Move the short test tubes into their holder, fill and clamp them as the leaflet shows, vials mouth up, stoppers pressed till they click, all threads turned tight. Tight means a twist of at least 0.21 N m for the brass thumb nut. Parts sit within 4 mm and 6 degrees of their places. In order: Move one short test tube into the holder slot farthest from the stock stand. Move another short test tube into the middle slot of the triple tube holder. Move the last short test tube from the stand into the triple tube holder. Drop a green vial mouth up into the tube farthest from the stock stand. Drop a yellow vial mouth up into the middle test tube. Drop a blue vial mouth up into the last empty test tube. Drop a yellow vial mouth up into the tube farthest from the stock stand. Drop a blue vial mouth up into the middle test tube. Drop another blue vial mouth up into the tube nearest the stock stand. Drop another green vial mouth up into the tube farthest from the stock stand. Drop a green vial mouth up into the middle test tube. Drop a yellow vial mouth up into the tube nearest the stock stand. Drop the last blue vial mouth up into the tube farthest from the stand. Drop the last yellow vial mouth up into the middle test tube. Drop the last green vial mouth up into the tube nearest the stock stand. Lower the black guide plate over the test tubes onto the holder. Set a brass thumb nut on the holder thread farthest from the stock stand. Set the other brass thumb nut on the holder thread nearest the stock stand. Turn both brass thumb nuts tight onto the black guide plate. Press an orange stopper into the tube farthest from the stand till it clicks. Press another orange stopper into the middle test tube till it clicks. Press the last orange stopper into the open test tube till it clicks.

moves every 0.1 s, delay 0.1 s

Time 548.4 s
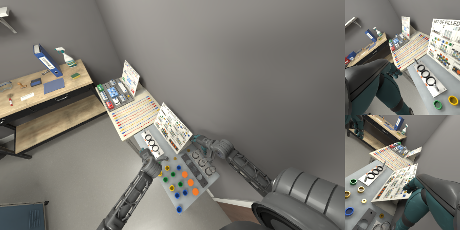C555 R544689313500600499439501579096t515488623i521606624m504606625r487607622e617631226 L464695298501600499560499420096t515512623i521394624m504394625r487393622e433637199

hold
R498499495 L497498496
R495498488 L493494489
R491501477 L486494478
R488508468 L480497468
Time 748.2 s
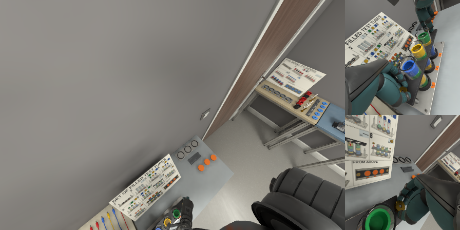C556 R519738233500600500533500594017t509530623i524563625m507562624r489543556e586640209 L467738192500600500497500400014t521467623i524440624m504436625r490457555e413621139

Rt501496500i500504500m501504500 Lt499504500i500496500m500496500
Rt503493500i500508500m500508500r500499502 Lt497509500i500491500m500492500r500501502
Rt506492501i500508500m500509500r500499505 Lt494510500i500489501m501492500r500502506
Rt505495501i499505500m500506500r501497506 Lt493509500m502496500r500502507
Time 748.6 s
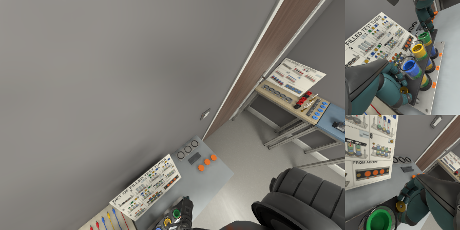C556 R518738233500600500534500594027t509526623i525567625m507567625r489542556e586640209 L467738193500600500496500400024t521472624i524435624m504432625r490457556e413621140

Rt504499501m500502501r501498506 Lt496503500i500497501r500502506
Rr500499505 Lm501501500r500501505
R500499500m500499500 L501499500t500498500
L501498500
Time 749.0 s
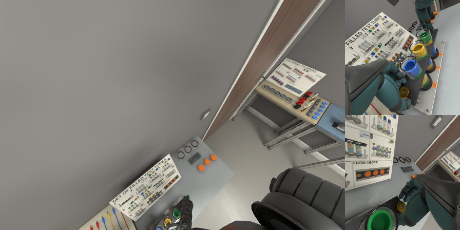C556 R518738233500600499534500594036t514521624i524572625m507573626r490540564e586640209 L467738193500600500496500400037t515480624i524428625m506428625r490460564e413621140

R500499500r500500501
hold
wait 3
L500501499
R501500500
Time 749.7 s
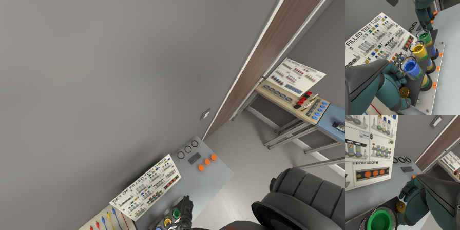C556 R518737233500600499534500594036t514522624i524572625m507572625r490540566e586640209 L467737193500600500496500400035t515478624i524428625m506428625r490460566e413620140

hold
L500500500
hold
hold
R500490500t501489500i500511500m500511500e507501506 L500491500
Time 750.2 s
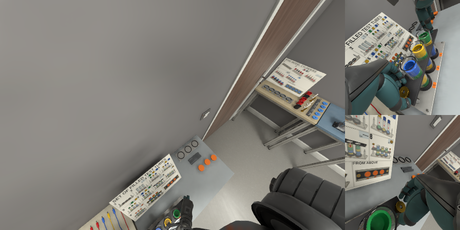C556 R519737233500600499534500594036t514522624i524572625m507572625r490540566e586640209 L467738193500600500496500400035t515478624i524428625m506428625r490460566e413621140

R500479501t501488500m500512500e514501509 L499480500
R504472506500499500500i500509500e520498508 L497469498
R509473513500497500500t500496500e525498514 L494462494500498500500
R518489526500493500500e529501529 L485465485500492500500
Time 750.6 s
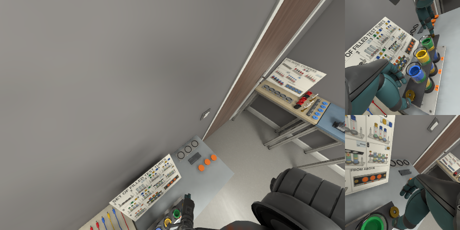C556 R520728235500600499533501594058t515511624i524583625m507584625r490540566e592640212 L466727192500600500497500400035t515478624i524428625m506428625r490460566e410615137

R526509538500490500500e530500531 L476473477500486500500
R530520544500487500500e529497530 L474480474500483499500
R530522542500485500500e528495532 L476484475500482500500
R529522544501484500500e526494537 L478486477500482500500
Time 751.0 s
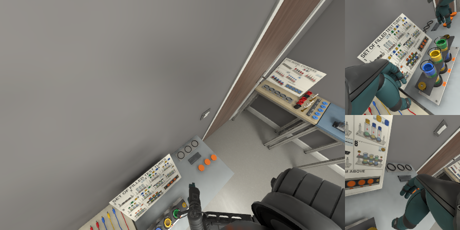C556 R531732250500600499517501598059t515510625i524584625m507584625r490540566e604639224 L457716182501600499517499401035t515478624i524428625m506428625r490460566e406602129

R530522544500484500500e524492539 L478487478500482500500
R530522543500484500500e522491539 L477487477500481500500
R530522543500484500500e518490538 L477486477500482500500
R530522542500485500500e514490536 L477485476500484501500
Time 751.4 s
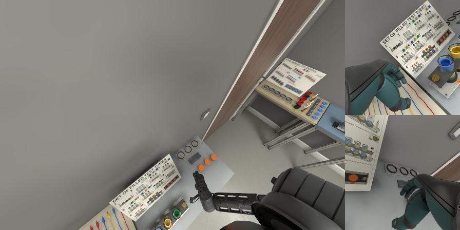C556 R544742269501600500494500600059t515510625i524584625m507584625r490540566e614636240 L447710173501600500543499410035t515478624i524428625m506428625r490460566e405593125

R529521542500486500500 L477485477500485501500
R527520539500488500500 L482489481500489500500
R523517534500491500500 L487492487500494500500
R517512525500494500500 L493496493
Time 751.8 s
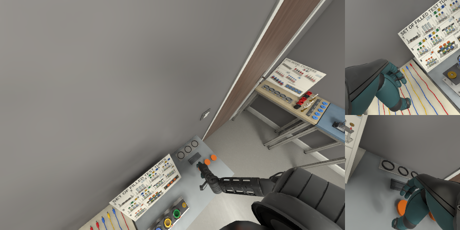C556 R556751286501600500474501597059t515510625i524584625m507584625r490540566e619633254 L438705164500600500560500420035t515478624i524428625m506428625r490460566e404584123

R512508517500496500500 L498499498500499500500
R506504509
hold
hold
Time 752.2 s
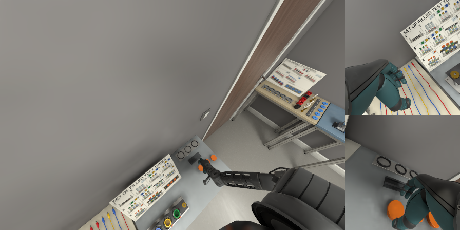C556 R560754293501600500469501595059t515510625i524584625m507584625r490540566e619632258 L437704163500600500561500421035t515478624i524428625m506428625r490460566e404582122

R500500499
R500501499 L500500500
R500505499
R500510499
R500513500
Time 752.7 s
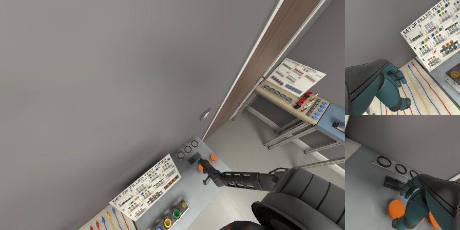C556 R560755292501600500470501595059t515510625i524584625m507584625r490540566e618633257 L437704163500600500561500421035t515478624i524428625m506428625r490460566e404582122

R500512500t500506500i500495500m500495500
R499508500
R500505500i500495500m500495500
Rt500504500i500495500m500495500
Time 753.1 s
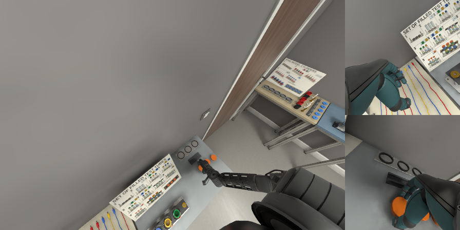C556 R560759292501600500470501595051t515514625i524580625m507580625r490540566e615635256 L437704163500600500561500421035t515478624i524428625m506428625r490460566e404582122

R500501500t500504500i500495500m500495500
Rt500499500m500495500
Rt500503499i500499500m500499499
Rt501510499i500498500m499498499r500501498
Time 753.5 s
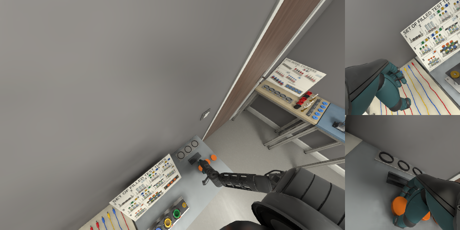C556 R560760292501600500470501595046t515515625i524576625m507576625r490540566e614636256 L437704163500600500561500421035t515478624i524428625m506428625r490460566e404582122

R500499500t501517498i499496500m499496499r500500497
R498491498t501515498i499495499m500494499
R496482495t501514498i499491499m500492499r500500497e512490505
R488478485499498500500m500491498r500500497e513490503
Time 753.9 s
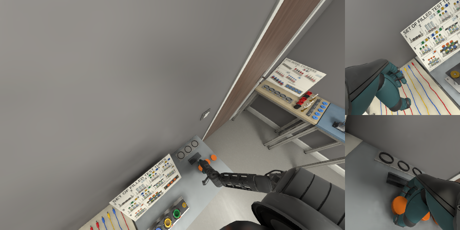C556 R559759292501600500470500595044t515518624i523577626m506577625r490540563e615635256 L437704163500600500561500421035t515478624i524428625m506428625r490460566e404582122

R478477476500496501500e509493498
R471477467500495501500t500515497r500501497
R468477464500494500500
R467478463500493500500
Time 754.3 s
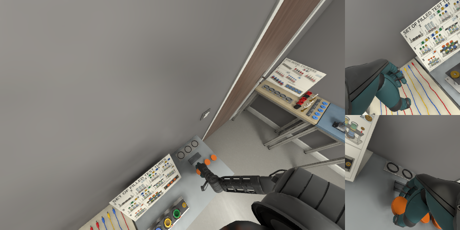C556 R551749283500600500465501594043t515517625i523576626m506576625r490540560e619632255 L437704163500600500561500421035t515478624i524428625m506428625r490460566e404582122

R467478462500492500500r500501498
R467478463500491500500e497504493
R467478463500491500500
R467478464500490500500r500501499
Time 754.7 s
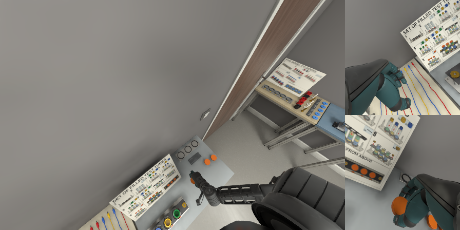C556 R537739267501600500455501589043t515517624i523575626m506576625r490542557e619633251 L437704163500600500561500421035t515478624i524428625m506428625r490460566e404582122

R467478462499490500500
R467478463500490500500
R467478463500490500500e488508490
R466480462500490500500e486509491
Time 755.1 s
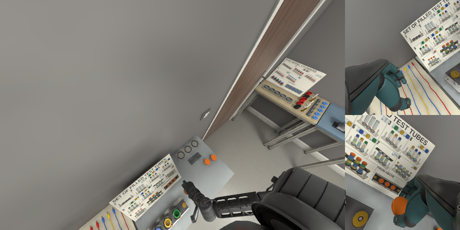C556 R523729251501600500442501582043t515517624i523575626m506576625r490543556e615636246 L437704163500600500561500421035t515478624i524428625m506428625r490460566e404582122

R466482463500490501500
R465488461499489501500
R465494460499489500500
R464499460500490500500
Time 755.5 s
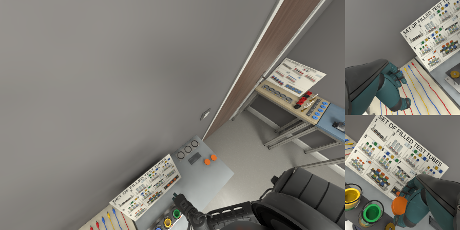C556 R509722234500600500430501572043t515517624i523575626m506576625r490543556e608640240 L437704163500600500561500421035t515478624i524428625m506428625r490460566e404582122

R464501459500491500500
R464502459500491500500e466511484
R464502461500492500500e465510485
R468502464499493500500
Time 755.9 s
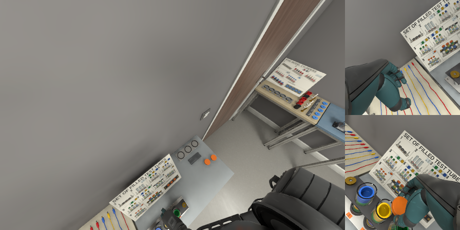C556 R493722217500600500421500561043t515517624i523575626m506576625r490543556e594645232 L437704163500600500561500421035t515478624i524428625m506428625r490460566e404582123

R473501468499495500500
R480501477500497500500
R486501485500498501500
R493500493
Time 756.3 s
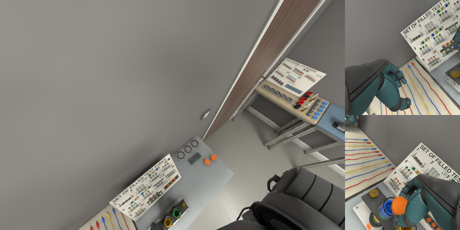C556 R481723203501600500416501555043t515517624i523575626m506576625r490543556e582647225 L437704163500600500561500421035t515478624i524428625m506428625r490460566e404582122

Rt502515497
R500500500
hold
Rt502519497i499490498m500490498
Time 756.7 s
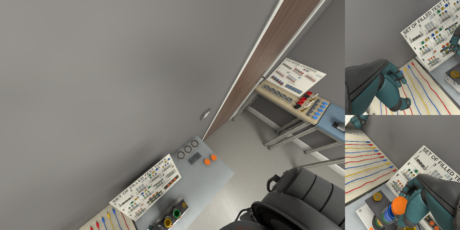C556 R479723202500600500416500554043t515517624i523575626m506576625r490543556e580647224 L437704163500600500561500421035t515478624i524428625m506428625r490460566e404582122

R501504500t503532491i498484496m500484495r500500501
R501507499499500499500t504542485i498479494m499479493
R500507499i498479494r500500499
R499505499t504543484i498478494r500500499
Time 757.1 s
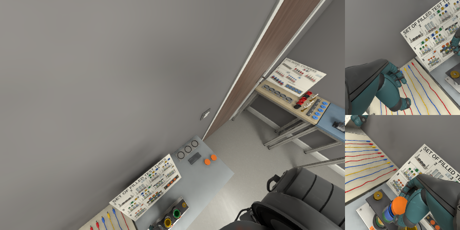C556 R480724201500600499416501554042t515518624i523575625m506575625r490543557e580647224 L437704163500600500561500421035t515478624i524428625m506428625r490460566e404582122

R500504500m500479492
R500505500t503536489i498482496m500482494
R500506500t502531492i499484497m500485496
R500506500t502531491
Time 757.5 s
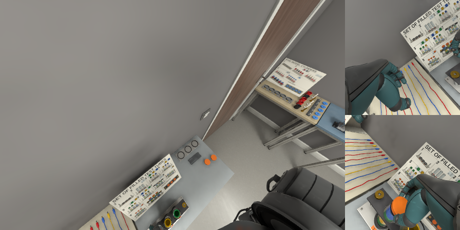C556 R480727201501600499416501554042t515518624i523575625m506575625r490543556e579647224 L437704163500600500561500421035t515478624i524428625m506428625r490460566e404582122

R500507500
R501510500t503536489i498482496m500483495
R502512500t504539487i498480495m500481494
R503514500t505543484i498479494m500479493
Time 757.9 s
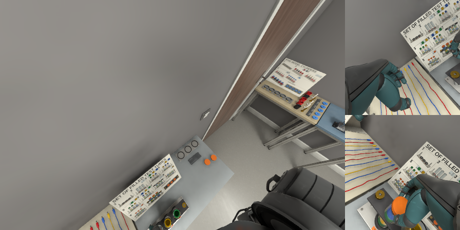C556 R479728201500600499416500554042t514518624i524574625m506575625r490543556e578648224 L437704163500600500561500421035t515478624i524428625m506428625r490460566e404582122

R503514501
Ri498480495
hold
hold
R504507500
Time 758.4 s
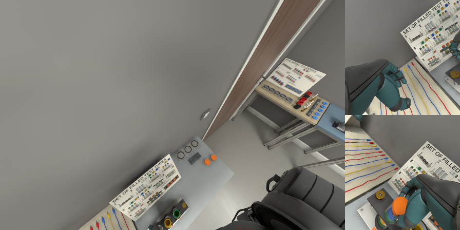C556 R479728201500600499416500554041t514517624i524572625m506574624r490543556e577648224 L437704163500600500561500421035t515478624i524428625m506428625r490460566e404582122

R504503500t504534490i498486497m499485496
R503502500t501512498i499495499m500495499
Rt500499500i500501500m500501500
Rt500497500i500502500m500502500
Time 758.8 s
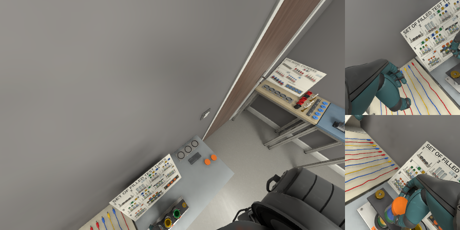C556 R479728201500600499416501554043t514516624i524574625m506575624r490543556e578648224 L437704163500600500561500421035t515478624i524428625m506428625r490460566e404582122

Rt500495500i500504500m500504500
Rt500491500i500510500m500510500r500498504
Rt500494500i500511500m500510500r500497506
Rt501498500i500505500m500505500r500498507
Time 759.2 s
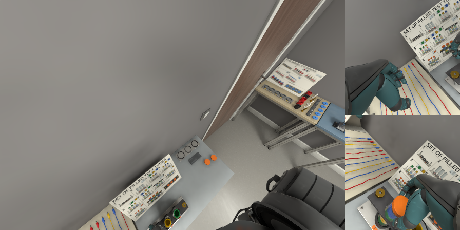C556 R480729201501600499416501554058t514509624i524582625m506582624r490542558e578648224 L437704163500600500561500421035t515478624i524428625m506428625r490460566e404582122

R500498500m500500501r500499506
R500490500t501502500
R501481501t500501500e508499503
R506473506m500499500
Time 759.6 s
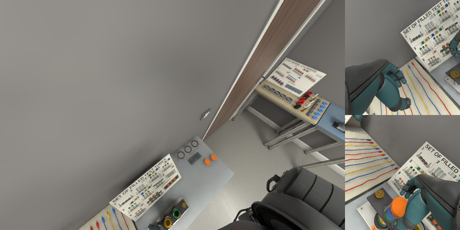C556 R480726201501600499416501554060t515509624i524584625m506585625r490540565e579647224 L437704163500600500561500421035t515478624i524428625m506428625r490460566e404582122

R514471515500501500500r500500501
R525482526500504500500
R533495536501505500500
R537502541501506500500
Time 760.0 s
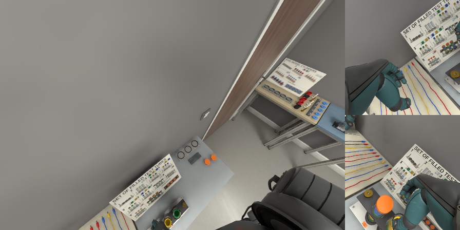C556 R487716209500600499418501557060t515509624i524584625m506584625r490540566e588646227 L437704163500600500561500421035t515478624i524428625m506428625r490460566e404582122

R538504541500507500500e535491524
R538505540500508500500e532489524
R537505541501508500500e530487522
R537507540500509500500e528486520
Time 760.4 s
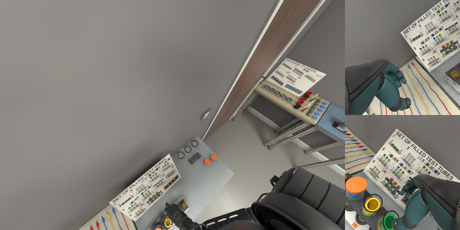C556 R503718227500600499424501565060t515509624i524584625m506584625r490540566e604642237 L437704163500600500561500421035t515478624i524428625m506428625r490460566e404582122

R537510540500509500500e526486519
R536513540500509500500e522486518
R536515538500509499500e519486517
R536517538501510499500e517486516
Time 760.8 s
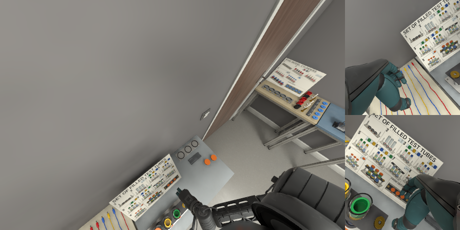C556 R519722244500600498433501574060t515509624i524584625m506584625r490540566e615636246 L437704163500600500561500421035t515478624i524428625m506428625r490460566e404582122

R536517539501510500500
R536517539500509500500
R536517539500509500500
R535517539501509500500
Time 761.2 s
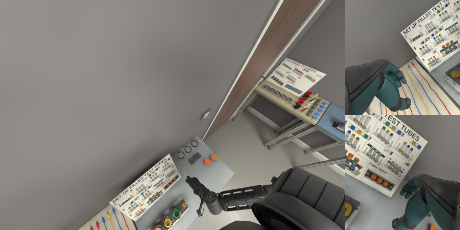C556 R535730261500600499444501583060t515509624i524584625m506584625r490540566e622630252 L437704163500600500561500421035t515478624i524428625m506428625r490460566e404582122

R536517538501509499500e508490513
R536517538500509499500e507491514
R535517539500508500500e505492512
R535517538500508500500e504493510
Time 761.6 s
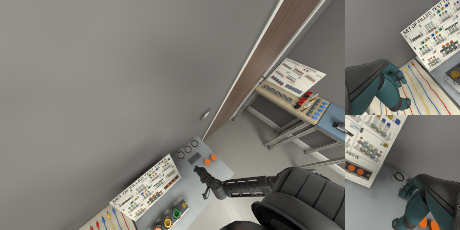C556 R550737277501600499456501590060t515509624i524584625m506584625r490540566e625626258 L437704163500600500561500421035t515478624i524428625m506428625r490460566e404582122

R536516538500507500500e503495510
R536516539500507500500e502496509
R535517538500506500500e499499508
R531518534501505500500e496502506
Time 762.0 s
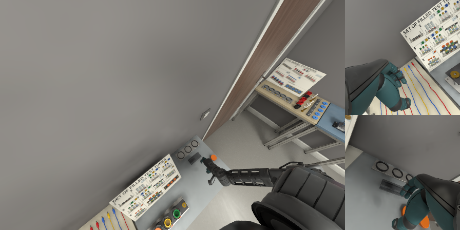C556 R565744294500600499466501594060t515509624i524584625m506584625r490540566e627623262 L437704163500600500561500421035t515478624i524428625m506428625r490460566e404582122

R526518528501503500500
R516518516500502499500
R507516508
R501510502
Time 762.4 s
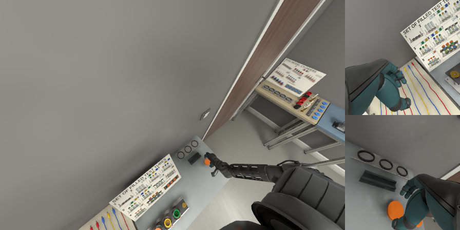C556 R574752304501600499470501595060t515509624i524584625m506584625r490540566e624625264 L437704163500600500561500421035t515478624i524428625m506428625r490460566e404582122

hold
hold
hold
R500505500
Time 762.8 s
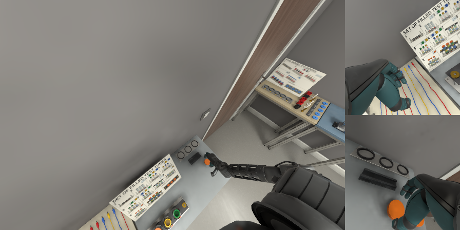C556 R575754304501600499470501595060t515509624i524584625m506584625r490540566e623627263 L437704163500600500561500421035t515478624i524428625m506428625r490460566e404582122

R501510501
R500512501
R500512500t500506500i500494500m500495500
R499509500
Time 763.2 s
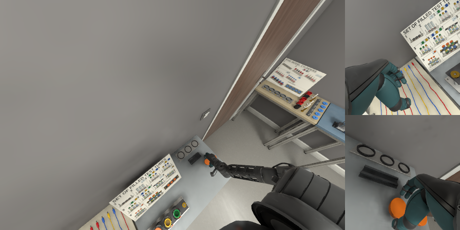C556 R575758304501600499470501595059t515509624i524584625m506584625r490540566e620630262 L437704163500600500561500421035t515478624i524428625m506428625r490460566e404582122

R500506500i500494500m500495500
Rt500504500i500495500m500495500
Rt500504500i500495500m500495500
Ri500499500m500495500
